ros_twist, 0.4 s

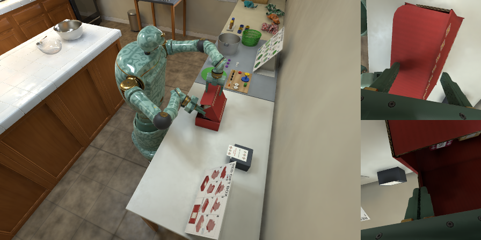R 519 -128 144, 90 -4 -43, 5 100 2, 2. L 543 -6 223, 0 -11 -99, 100 -1 0, 80. Base. Camera 638 -900 1030, -21 58 -78, 94 33 -1

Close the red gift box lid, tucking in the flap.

right_twist: {linear: {x: 0.000, y: 0.000, z: 0.000}, angular: {x: 0.00, y: 0.00, z: 0.00}}
right_gripper: {position: 0.000}
left_twist: {linear: {x: 0.016, y: 0.001, z: -0.044}, angular: {x: 0.00, y: 0.01, z: 0.00}}
left_gripper: {position: 0.080}
cmd_vel: {linear: {x: 0.000, y: 0.000}, angular: {z: 0.000}}
